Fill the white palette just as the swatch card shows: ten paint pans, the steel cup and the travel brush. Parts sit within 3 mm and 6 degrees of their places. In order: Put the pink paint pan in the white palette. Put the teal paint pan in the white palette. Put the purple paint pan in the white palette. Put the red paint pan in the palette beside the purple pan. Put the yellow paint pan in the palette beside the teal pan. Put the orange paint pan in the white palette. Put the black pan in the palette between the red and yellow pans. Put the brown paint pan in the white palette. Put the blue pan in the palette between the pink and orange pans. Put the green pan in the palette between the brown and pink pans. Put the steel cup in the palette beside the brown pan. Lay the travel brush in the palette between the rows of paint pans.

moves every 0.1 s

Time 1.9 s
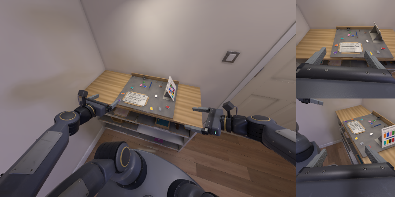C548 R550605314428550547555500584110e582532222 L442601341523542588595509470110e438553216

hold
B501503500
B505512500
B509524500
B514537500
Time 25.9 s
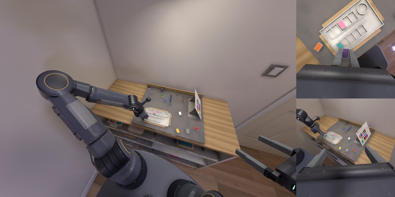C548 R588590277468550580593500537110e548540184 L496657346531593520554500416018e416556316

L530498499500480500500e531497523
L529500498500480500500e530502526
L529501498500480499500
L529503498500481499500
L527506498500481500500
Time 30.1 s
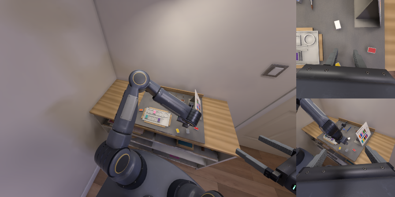C548 R588590277468550580593500537110e547540184 L562657335516591537592500460043e487572342

L546502487501504499500e540514490
L545504487501503499500
L538505490501503499500
L528505492501504499500
L518505495501504498500
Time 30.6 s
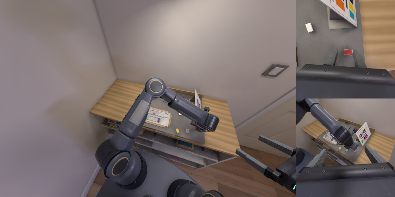C548 R588590277468550580593500537110e547540184 L583659329519591538589501455043e505579336

L509505497501503498500
L503503499501502499500
hold
hold
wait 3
L498498500
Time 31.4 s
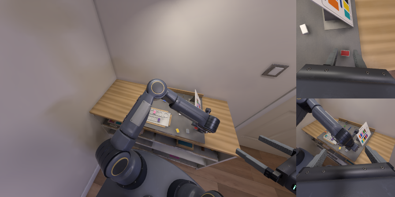C548 R588590277468550580593500537110e547540184 L586661329521590538588500452043e507580336

hold
hold
hold
L498510498500501500500
L498519498
L499518498
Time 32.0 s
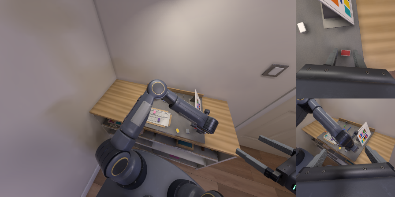C548 R588590277468550580593500537110e547540184 L586665328521590538587500451043e508582336

L499511499
hold
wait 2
L499499500500500500482
hold
hold
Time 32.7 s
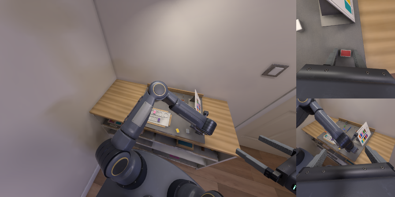C548 R588590277468550580593500537110e547540184 L586668328521590538587500451043e508583336

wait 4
L499499499500500500495
hold
hold
L498492500
L495484501500501500500
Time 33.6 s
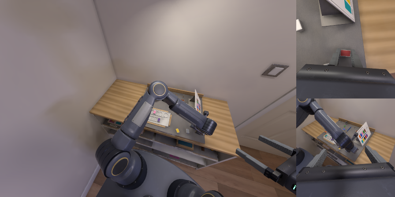C548 R588590277468550580593500537110e547540184 L586668328521590538587500451029e508583336

L484479504500508500500
L472478507500514500500e461484516
L465481509500517500500e452485518
L462485510500518500500e449486516
L460488510500519500500e445487513
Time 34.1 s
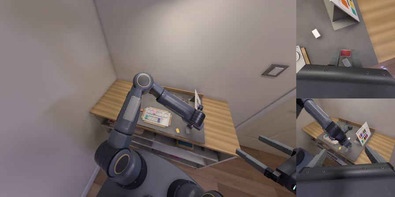C548 R588590277467550580593500537110e547540184 L572657332530590532573500431029e488575343

L460491510500518500500
L459493510500518500500
L459494510500518500500
L459496509500518500500
L459497509500518500500e444500497
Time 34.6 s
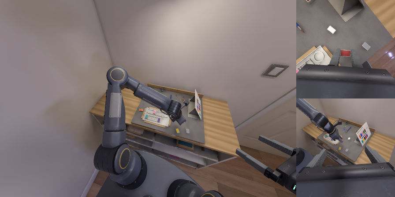C548 R588590277467550580593500537110e547540184 L551653337539590520546500411029e459569345

L458498510500519500500e444504494
L459500510500519501500e447506492
L460502510500518501500e450509490
L460504509500518500500
L459508509500518500500
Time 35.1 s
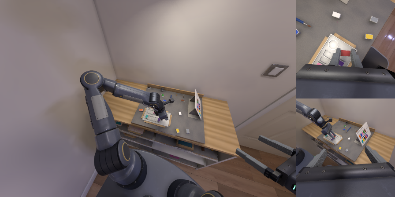C548 R588590277467550580593500537110e547540184 L529654343543590506514500401029e430573340

L461511509500519500500
L468515507500519500500
L479517504500518500500
L488515501501518500500
L495511499501518501500
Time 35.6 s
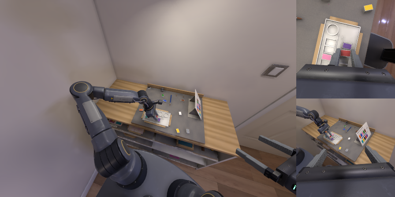C548 R588590277468550580593500537110e548540184 L515661346543590493484499401029e416586337

L498505498500511501500
L500501498500504500500
hold
hold
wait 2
L501499500
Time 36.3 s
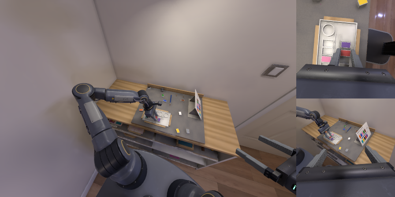C548 R588590277468550580593500537110e547540184 L514663346542590487471500404029e416589338

L501500500
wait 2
L500499499
hold
L500502499
L500507499
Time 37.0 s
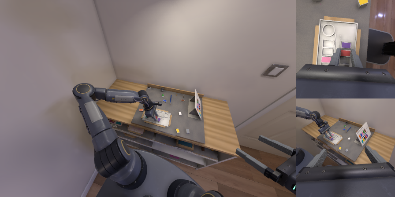C548 R588590277468550580593500537110e547540184 L514664346542590487471500404029e416590339

L500509499
L500506499
L500503499500500500510
hold
hold
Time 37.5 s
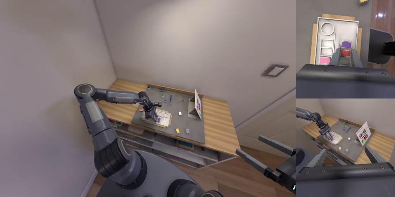C548 R588590277468550580593500537110e548540184 L514667346542590487471500404037e416591339

hold
hold
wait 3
L500492499
L503484497500499500500e501493498
L513480491500496501500e509486502
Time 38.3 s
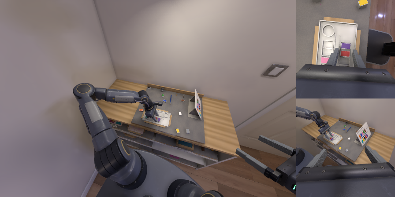C548 R588590277468550580593500537110e548540184 L516662345542590488472500404039e417590339

L524480485500492501504e521479506
L533484480501490501500e532475509
L537490477501490501500e540479512
L540495475500490501500e546482513
L540498476500489501500e550485512
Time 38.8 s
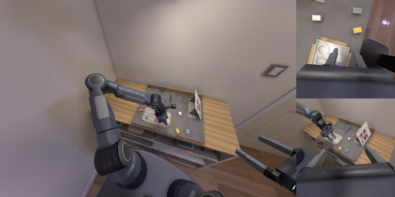C548 R588590277468550580593500537110e547540184 L534657334541591496490500401043e434579344

L539502475500489501500
L537504476500490501500
L531506480500490501500
L524507484500489501500
L514507491500490501500
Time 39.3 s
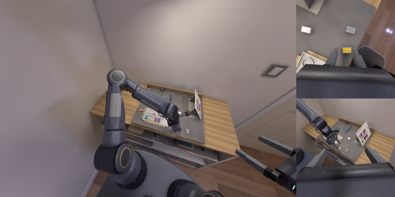C548 R588590277468550580593500537110e547540184 L551660324539592504509500400043e460575347

L507506496500490501500
L502504498
L500501499
hold
hold
hold
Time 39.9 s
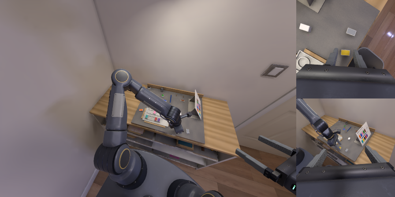C548 R588590277468550580593500537110e547540184 L552662323538592506516500401043e465574347

L499508499
L499516499e503513506
L499516499499499500500e503513506
L499510500
L499504499
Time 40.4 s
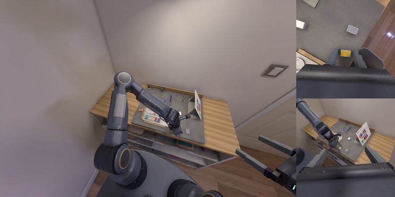C548 R588590277468550580593500537110e547540184 L552668323538592506517499401043e466579349

L499501499
hold
L499499500501500500482
hold
hold
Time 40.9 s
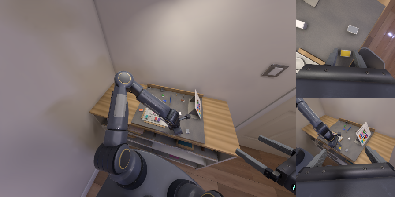C548 R588590277468550580593500537110e547540184 L552668323538592507517500401043e467578349

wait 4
L500500499500500500495
hold
hold
L498492499
L496484501500501500500
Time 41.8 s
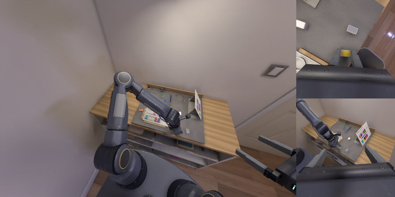C548 R588590277468550580593500537110e547540184 L552667323537592506517500401029e466578349

L486479507500504500500
L475479513500507499500
L464483519500509499500e447494492
L458487522500509500500e442499490
L456492523500509500500e444503487
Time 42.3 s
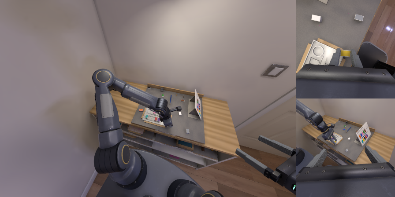C548 R588590277467550580593500537110e547540184 L536657332539592501503500400029e445573345

L455495524500509500500e445505484
L455499523500509500500e450509483
L455502524500509501500e454513483
L455505524500509501500
L458508522500509500500
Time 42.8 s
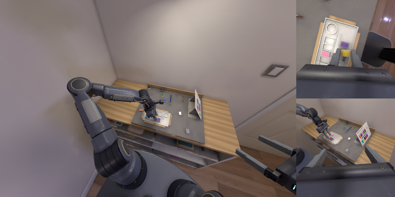C548 R588590277468550580593500537110e548540184 L512658345538592494487499401029e418578335

L467511516500509500500
L477512511501509500500
L487511506501509500500
L493508502500508501500
L498505500500505501500
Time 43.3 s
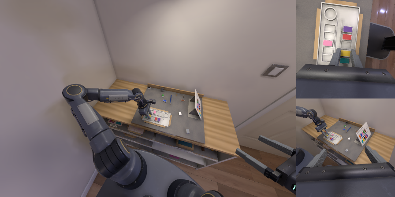C548 R588590277468550580593500537110e548540184 L502663349537592489472500404029e410586332

hold
hold
hold
L500504499
L500508499
L500508499
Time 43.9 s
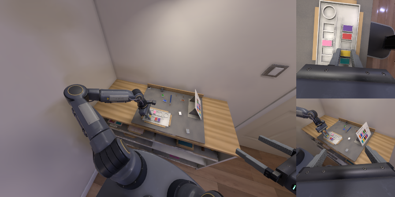C548 R588590277468550580593500537110e548540184 L503665349537592489471500404029e410587333

L500504499500500500510
L500502499
hold
hold
hold
hold
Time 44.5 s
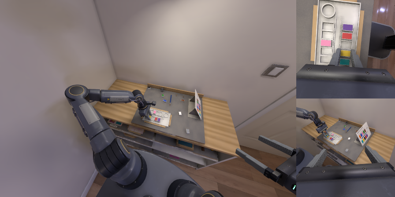C548 R588590277468550580593500537110e548540184 L503667349537592489471500404029e410588334

hold
hold
hold
hold
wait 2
L500491500
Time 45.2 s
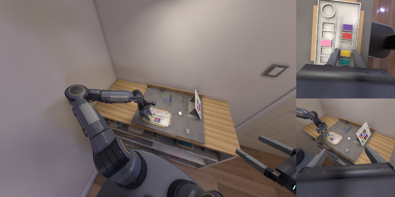C548 R588590277468550580593500537110e548540184 L503666349537592489471500404039e410588334

L498484501
L492480507500497500500
L486481513500495500493
L482486518500493500500
L479492521500493500500
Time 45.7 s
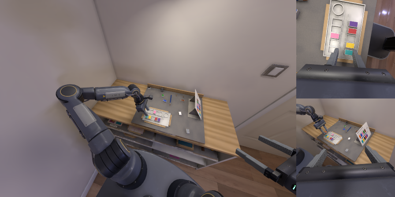C548 R588590277468550580593500537110e548540184 L496658356537592492479500402039e407583329

L478497522500493500500
L479501521501493500500e490505492
L479504521501493500500
L482507519500493500500
L487508513500493501500
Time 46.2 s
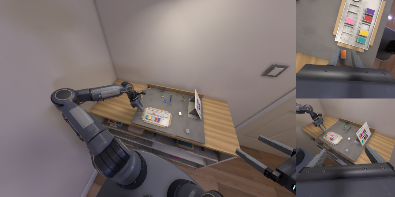C548 R588590277468550580593500537110e548540184 L486659366538592496490500400032e402585324

L494507506500493501500
L498504501
L500501500
hold
hold
L500509499
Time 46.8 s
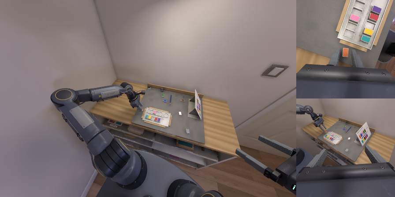C548 R588590277468550580593500537110e548540184 L485661368538593498496500400032e402586324

L500518498501499500500
L500517498
L500509499
L500504500
hold
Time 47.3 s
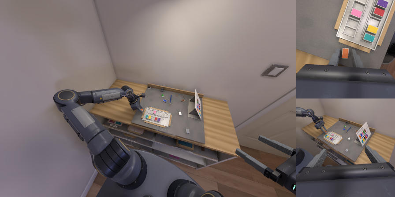C548 R588590277468550580593500537110e548540184 L485668368538593499497501400032e402589325

hold
L501499499500500500482
hold
hold
hold
hold
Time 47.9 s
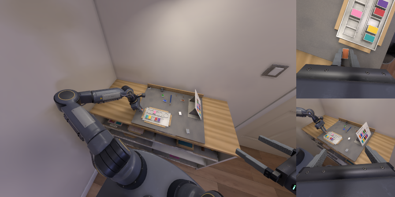C548 R588590277468550580593500537110e548540184 L485668368538593499497501400019e402589326

hold
hold
L500499500500500500495
hold
L500500499
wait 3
L500493499
